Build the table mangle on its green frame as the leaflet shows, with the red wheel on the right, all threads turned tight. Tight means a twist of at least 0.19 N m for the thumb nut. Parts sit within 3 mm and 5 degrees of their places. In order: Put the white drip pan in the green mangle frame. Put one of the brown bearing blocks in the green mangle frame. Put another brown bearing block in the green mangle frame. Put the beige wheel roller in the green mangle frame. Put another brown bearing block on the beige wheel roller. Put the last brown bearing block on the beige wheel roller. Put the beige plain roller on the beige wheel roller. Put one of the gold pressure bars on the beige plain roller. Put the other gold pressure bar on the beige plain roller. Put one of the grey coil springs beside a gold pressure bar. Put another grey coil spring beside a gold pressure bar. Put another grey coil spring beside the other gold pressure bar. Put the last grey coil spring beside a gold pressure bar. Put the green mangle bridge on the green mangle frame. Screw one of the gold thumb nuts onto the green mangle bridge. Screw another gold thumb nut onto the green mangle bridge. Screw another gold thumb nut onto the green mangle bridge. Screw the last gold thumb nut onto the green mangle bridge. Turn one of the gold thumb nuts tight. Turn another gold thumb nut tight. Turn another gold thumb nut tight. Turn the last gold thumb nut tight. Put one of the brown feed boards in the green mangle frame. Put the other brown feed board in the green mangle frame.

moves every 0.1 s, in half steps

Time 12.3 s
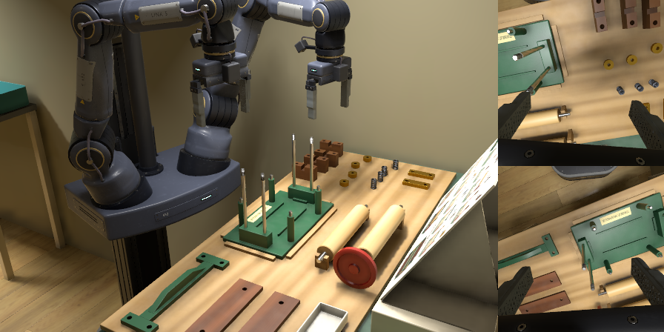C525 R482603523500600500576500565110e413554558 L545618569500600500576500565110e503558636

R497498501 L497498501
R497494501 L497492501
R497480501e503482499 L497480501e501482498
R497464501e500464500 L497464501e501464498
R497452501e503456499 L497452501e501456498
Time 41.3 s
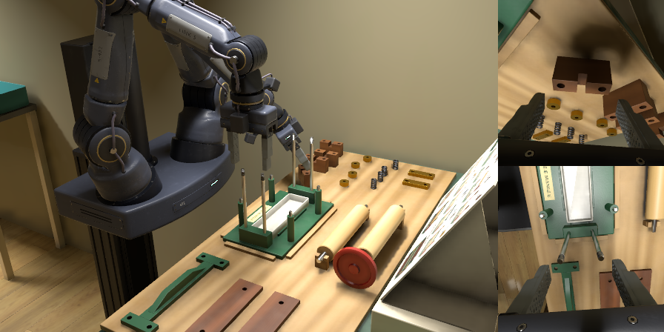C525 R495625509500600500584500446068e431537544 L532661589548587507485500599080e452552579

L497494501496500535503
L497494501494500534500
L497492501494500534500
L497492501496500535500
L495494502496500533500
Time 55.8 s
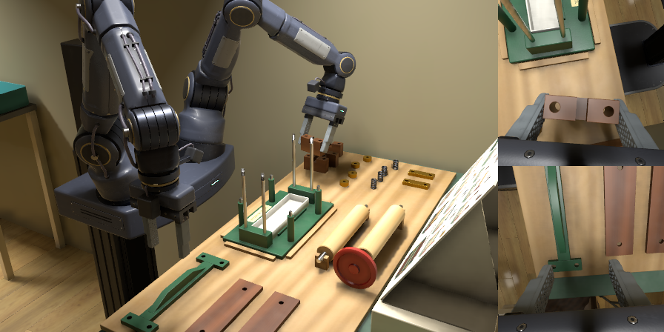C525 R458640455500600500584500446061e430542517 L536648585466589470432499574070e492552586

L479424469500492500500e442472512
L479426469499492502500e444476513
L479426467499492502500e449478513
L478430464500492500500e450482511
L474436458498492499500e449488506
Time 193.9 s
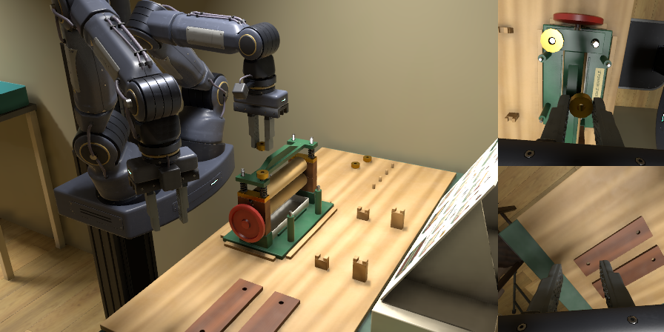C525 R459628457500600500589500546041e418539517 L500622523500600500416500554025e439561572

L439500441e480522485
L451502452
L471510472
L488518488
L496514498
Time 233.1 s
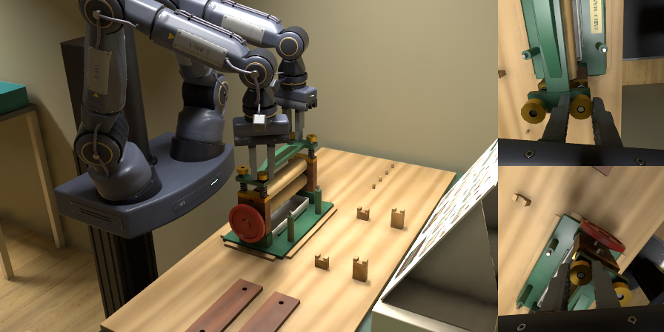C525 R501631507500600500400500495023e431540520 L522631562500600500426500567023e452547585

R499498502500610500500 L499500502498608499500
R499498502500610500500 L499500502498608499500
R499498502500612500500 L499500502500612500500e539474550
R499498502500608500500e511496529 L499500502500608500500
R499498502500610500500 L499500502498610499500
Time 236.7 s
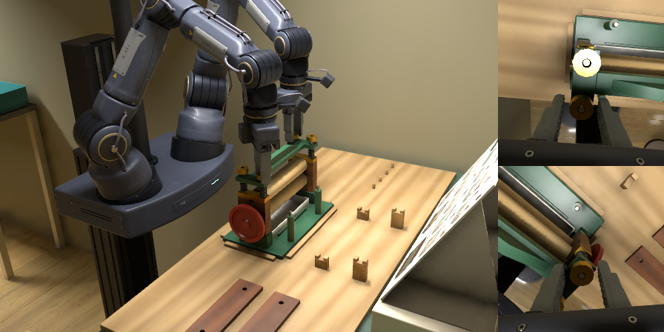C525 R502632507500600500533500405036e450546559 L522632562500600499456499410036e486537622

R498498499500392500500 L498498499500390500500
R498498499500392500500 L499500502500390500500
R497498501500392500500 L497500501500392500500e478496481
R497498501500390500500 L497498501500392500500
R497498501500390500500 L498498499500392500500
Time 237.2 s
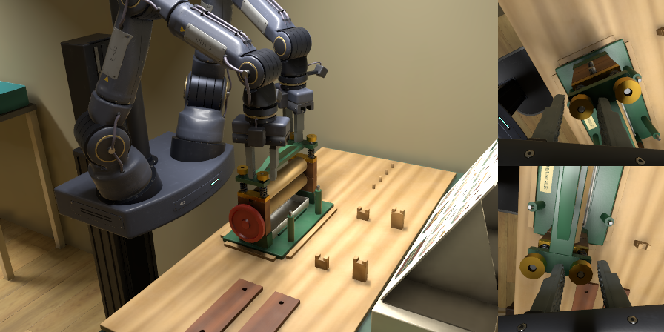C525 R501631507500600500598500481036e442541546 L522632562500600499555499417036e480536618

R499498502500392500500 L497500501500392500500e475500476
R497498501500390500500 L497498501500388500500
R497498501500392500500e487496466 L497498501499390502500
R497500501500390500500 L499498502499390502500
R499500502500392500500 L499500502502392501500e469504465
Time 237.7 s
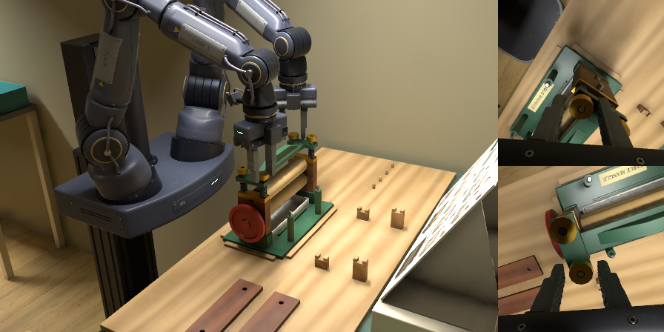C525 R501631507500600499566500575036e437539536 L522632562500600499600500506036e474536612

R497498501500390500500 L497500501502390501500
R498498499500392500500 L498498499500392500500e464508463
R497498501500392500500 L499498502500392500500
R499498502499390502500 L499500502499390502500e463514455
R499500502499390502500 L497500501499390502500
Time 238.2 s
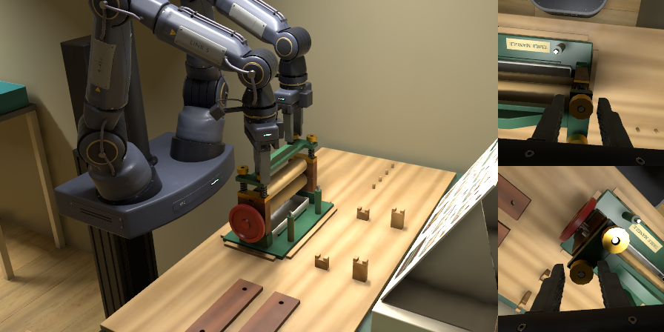C525 R501631507500600500468500595036e433539527 L522632562500600499545501590036e463539601

R499500502500390500500 L499498502500390500500
R497498501500392500500e494502480 L499498502500392500500e461524448
R497498501500392500500 L497500501500392500500
R499498502500392500500 L497500501500392500500
R499500502500392500500 L499500502500392500500
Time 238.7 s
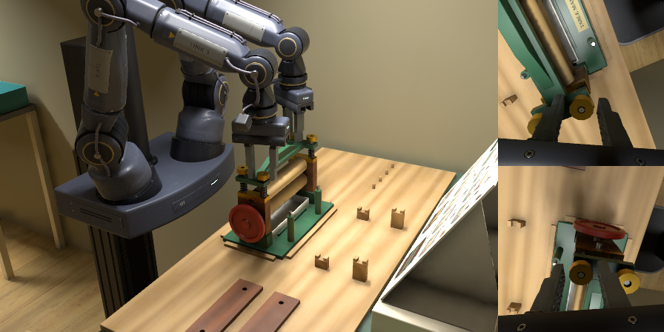C525 R501631507500600500402500520036e431540520 L522632562500600500445501584036e453545587

R499500502500390500500 L498500504499390502500e472540444
R499498502500388500500 L498500504499390502500
R497498501500414500500 L499498502500416500500
R497498503500462500500 L499498502500462500500
R498498504500490500500
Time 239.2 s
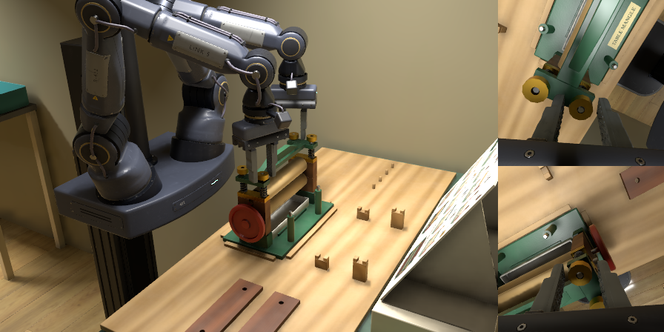C525 R501631506500600500418500443036e430542516 L522632562500600499402500518036e447554576

hold
R499500502500502500476 L499500502500500500476
hold
R499498502
hold
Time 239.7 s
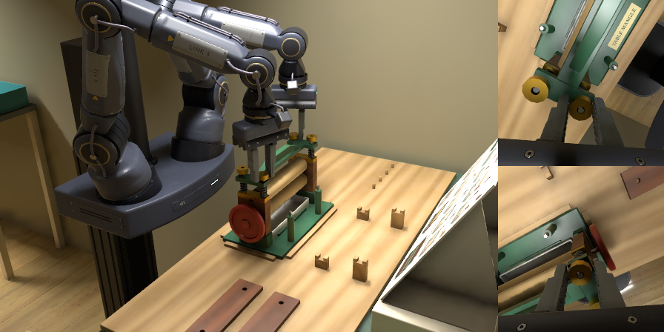C525 R501632507500600500418500443024e430542516 L522632562500600499402500518024e447554576

hold
hold
R497498501500524500500e504498511 L498498504500526500500
R497498501500568500500 L498498504500570500500
R499498502500600500500 L498498504500598500500
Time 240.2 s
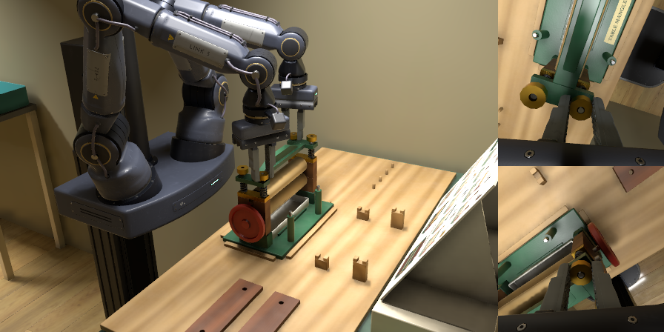C525 R501632507500600500407500464023e431541518 L522632562500600500409500541023e449551580

R499498502500612500500 L499498502500608500500e528464547
R499498502500612500500 L499498502498610499500
R499498502500610500500 L499498502498610499500
R499498502500610500500 L499498502498612499500
R499498502500608500500e511496529 L499498502498610499500e537476546
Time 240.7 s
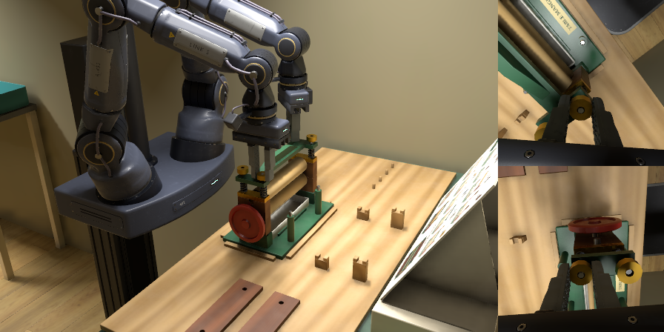C525 R501632507500600500422500562023e432540523 L522632562500600500489500599023e458541594

R499498502500612500500 L500498500498610499500
R499498502500608500500 L500498500498608499500
R499498502500608500500 L500498500498608499500
R499498502500610500500 L500498500498608499500e535490539
R500498500500612500500 L500498500498612499500
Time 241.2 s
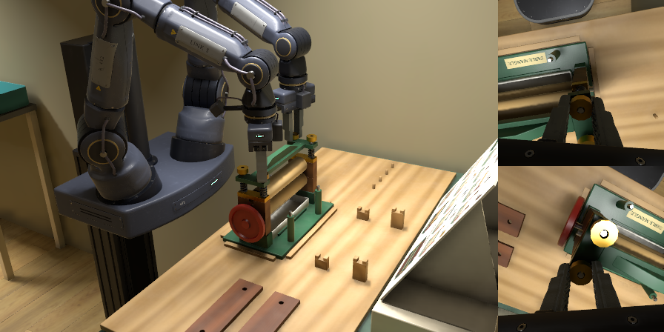C525 R501632507500600500515500599023e435539530 L522632562500600500580500559023e468537606

R500498500500612500500 L498498499498612499500
R500498500500610500500e518500538 L498498499498610499500
R500498500500608500500 L498498499498608499500
R500498500500610500500 L498498499498610499500e525500522
R500498500500610500500 L498498499498608499500
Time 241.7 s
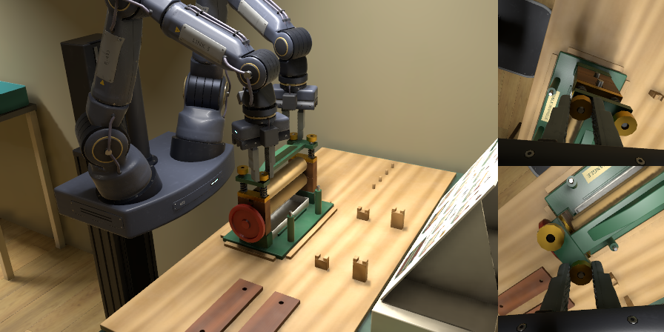C525 R501632507500600500593500537023e439539540 L522632562500600500592500460023e477536614

R498498499498612499500 L498498499498612499500
R498498499498608499500 L498498499498610499500
R498498499500610500500e529514550 L496498500498610499500e520502515
R498498499500610500500 L496498500498608499500
R498498499499612502500 L496498500498610499500
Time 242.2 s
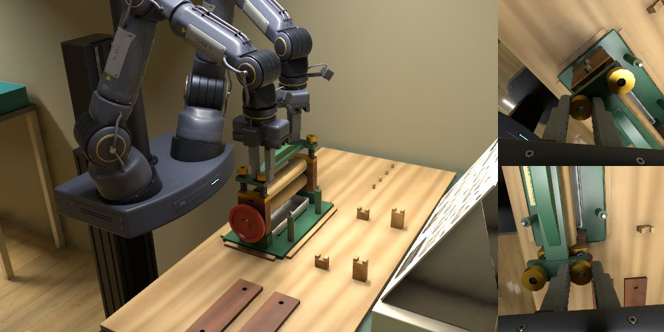C525 R502632507500600500577500437023e445542552 L522632562500600500510500401023e483537619

R498498499499608502500 L497498501498608499500
R498498499498608499500 L497498501500610500500
R497498501498610499500 L497498501500610500500e511504509
R497498501498584499500 L497498501498584499500
R497498501500540500500 L497498503498540499500
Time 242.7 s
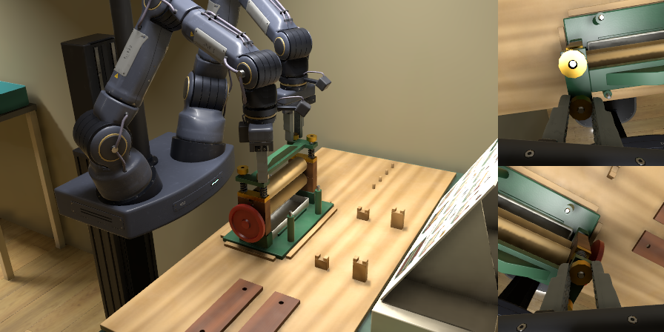C525 R502632507500600500492500400023e452549563 L522632562500600499424500435023e487538623

L497498503500510500500
hold
hold
R497498501499500502513 L497498503500500500513
hold
hold
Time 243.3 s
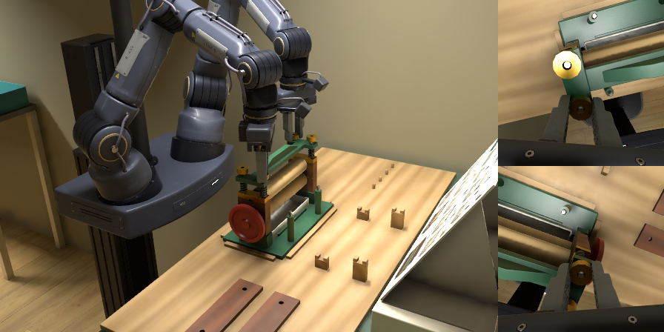C525 R502632507500600500488500401023e453549564 L522632562500600499421500439023e487538623

hold
hold
hold
hold
hold
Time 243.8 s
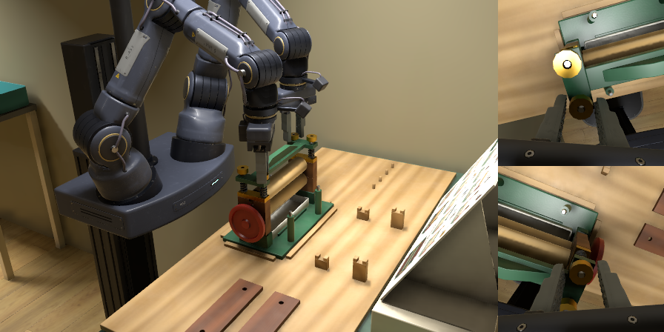C525 R502632507499600500488500401036e453549564 L522632562500600499421500439036e487538623

hold
hold
R498500499501474498500 L498500499500474500500
R497500501500430500500 L498500499500430500500
R497498501500400500500 L498498499500400500500
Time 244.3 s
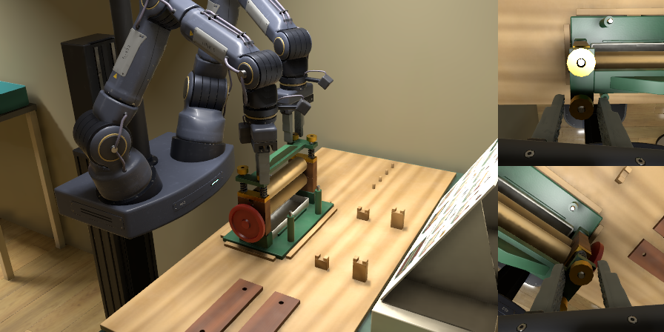C525 R502632507499600500523500403036e451547561 L522632562500600499447499415036e487538622

R497498501500392500500e472476459 L497498501500392500500e483496484
R498498499500392500500 L497498501500392500500
R498498499500390500500 L497498501499390502500
R497498501500390500500 L498500499499388502500e480496480
R497498501500392500500 L498500499502390501500
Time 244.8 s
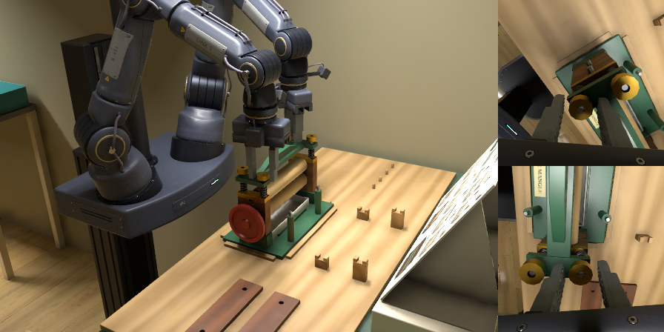C525 R502632507500600499595500470036e443541549 L522632562500600499546499411036e482537619

R497498501502390501500 L497498501502390501500
R497498501502390501500e482494462 L497498501500390500500
R499498502500390500500 L497498501500390500500e473500477
R499498502500390500500 L499498502500390500500
R497498501500390500500 L499500502500390500500e470502469
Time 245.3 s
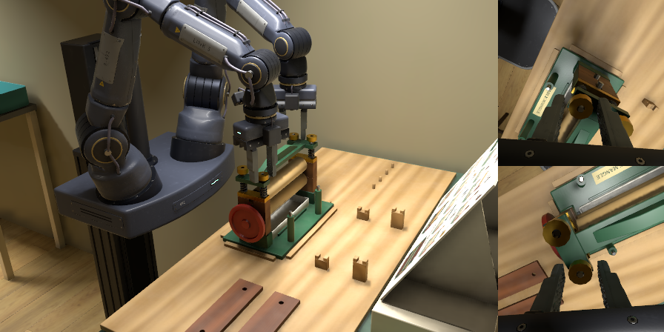C525 R502632507500600500573500568036e438539538 L522632562500600499600500496036e475536613

R497500501500390500500 L497500501499388502500
R497500501500392500500 L497498501499392502500
R497498501500388500500 L499498502500390500500e465506461
R497498501500390500500 L497500501502390501500
R497498501500390500500 L497500501500390500500
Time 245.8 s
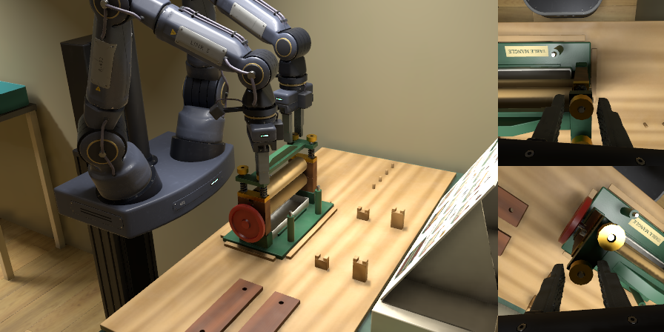C525 R501632507500600500478500598036e434539528 L522632562500600500554500584036e466538603

R499498502500392500500 L499498502500392500500e461518455
R499498502500390500500 L498498504499390502500
R499500502499388502500e497504481 L497500501499388502500
R499498502500392500500 L497500501500392500500
R499498502500392500500 L499500502500392500500e464532443
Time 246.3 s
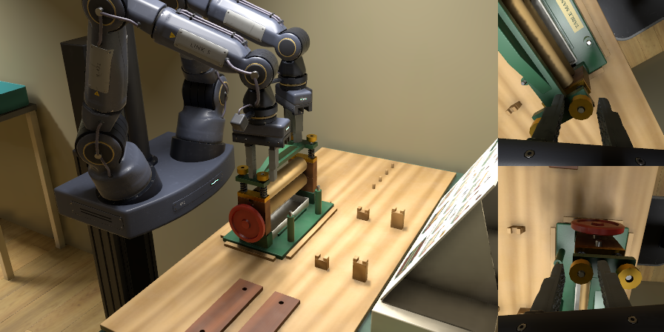C525 R502632507500600500405500530036e432540522 L522632562500600499454501589036e456543591

R497498501500388500500 L499498502499390502500
R499500502500390500500 L499498502499392502500
R499500502500392500500 L499500502500392500500
R499498502500416500500 L499500502500414500500e480538456
R497498501500460500500 L499498502500460500500
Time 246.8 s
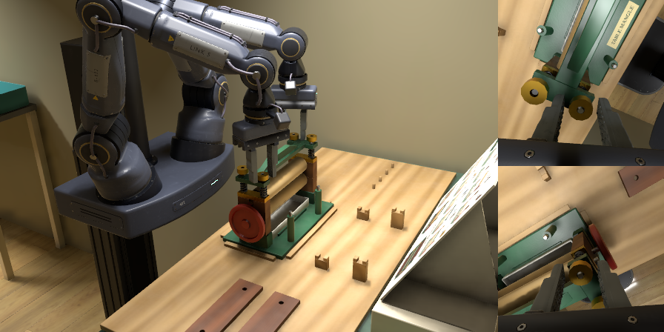C525 R501632506500600500417500444036e430542516 L522632562500600499402500519036e448553577

hold
L498500504
R500498504500502500476 L498500504500502500476
hold
R499500502
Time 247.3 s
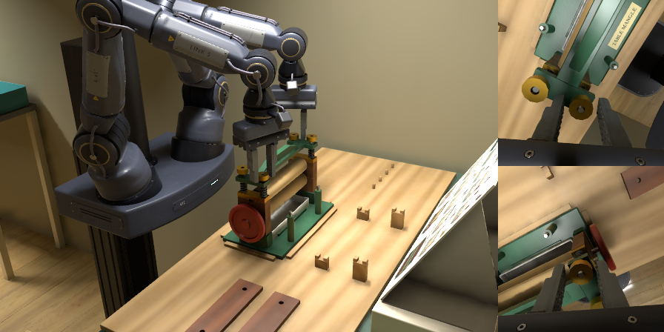C525 R501632507500600500418500443026e430542516 L522632562500600499402500518036e447554576

hold
hold
hold
hold
hold
hold
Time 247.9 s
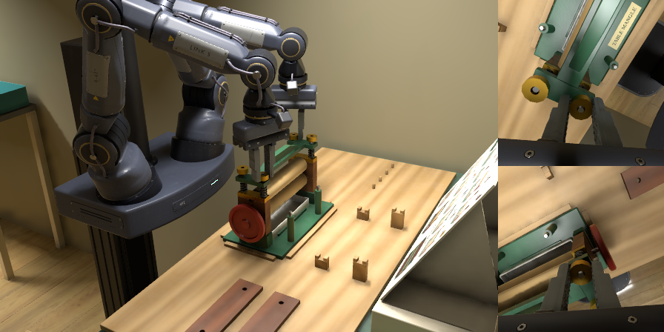C525 R501632507500600500418500443023e430542516 L522632562500600499402500518024e448554576

hold
R497500501500522500500 L497498501500522500500
R497500501500564500500e505494518 L499500502500564500500
R499500502498594499500 L499500502500594500500
R499500502498602499500 L499500502500602500500
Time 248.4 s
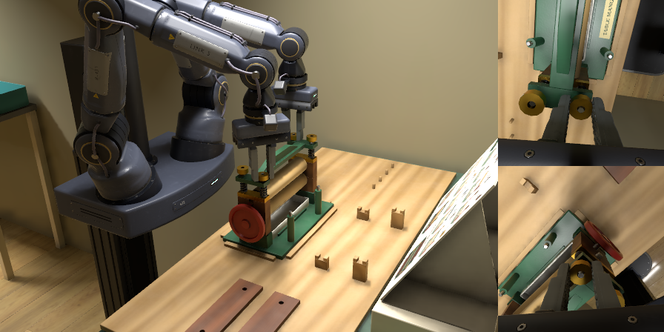C525 R501632507500600500404500472023e431541519 L522632562500600500413500549023e451549582

R499500502500600500500 L499500502500600500500
R499500502500600500500 L499500502500600500500e528472545
R499500502500602500500 L499500502498602499500
R499500502500602500500 L499500502498602499500
R499500502500602500500 L499500502498602499500e535480544
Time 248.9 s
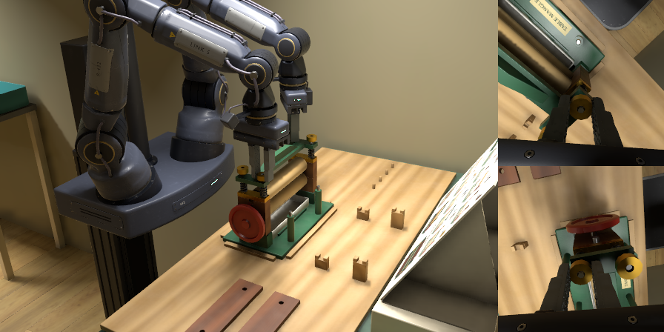C525 R501632507500600500422500563023e432540523 L522632562500600500490500600023e459541596

R499500502498604499500e510496528 L497500501500602500500
R499500502498604499500 L497500501500602500500
R499500502498602499500 L497500501498602499500
R499500502500600500500 L497500501498600499500
R500500500498602499500e512500532 L497500501500602500500e532494531
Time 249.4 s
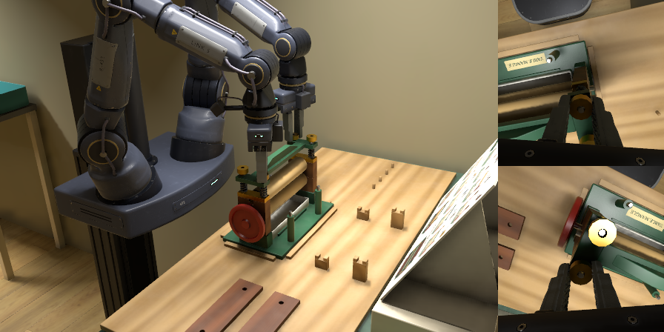C525 R501632507500600500517500599023e435539530 L522632562500600500582500557023e469537607

R500500500498604499500 L497500501500604500500
R500500500498602499500 L497498501500602500500
R500500500498592499500 L497498501500592500500
R500500500498576499500e513502530 L497498501500574500500e516500513
R500500500498560499500 L497498501500560500500
